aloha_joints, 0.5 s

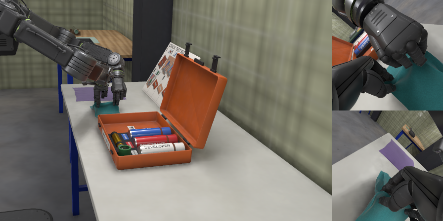R joints 60 26 -93 91 78 -39 -27, 439 33 39, 0 2 -100, 7 100 2, 0, tips 13 23 104, 20 36 103, 5 36 104, -8 36 47, -18 35 42. L joints 54 23 -73 68 93 -58 -64, 520 27 40, 0 -2 -100, 7 100 -2, 0, tips 13 -28 105, 21 -39 105, 5 -39 105, -8 -36 47, -18 -35 42. Torso joints 811. Base. Camera 171 -1683 607, 31 89 -32, 95 -31 5
[0.947, 0.395, -1.283, 1.182, 1.632, -1.007, -1.118, 0.00, 0.013, -0.028, 0.105, 0.021, -0.039, 0.105, 0.005, -0.039, 0.105, -0.008, -0.036, 0.047, -0.018, -0.035, 0.042, 1.040, 0.454, -1.619, 1.581, 1.367, -0.683, -0.469, 0.00, 0.013, 0.023, 0.104, 0.020, 0.036, 0.103, 0.005, 0.036, 0.104, -0.008, 0.036, 0.047, -0.018, 0.035, 0.042, 0.811, 0.000, 0.000, 0.000]

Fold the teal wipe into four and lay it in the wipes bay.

[1.053, 0.472, -1.266, 1.370, 1.638, -1.090, -0.947, 0.00, 0.015, -0.054, 0.094, 0.015, -0.027, 0.099, 0.004, -0.029, 0.098, -0.008, -0.036, 0.047, -0.018, -0.035, 0.042, 1.155, 0.509, -1.561, 1.750, 1.380, -0.804, -0.336, 0.00, 0.015, 0.046, 0.096, 0.016, 0.028, 0.099, 0.003, 0.027, 0.099, -0.009, 0.035, 0.047, -0.018, 0.035, 0.043, 0.812, 0.000, 0.000, 0.000]
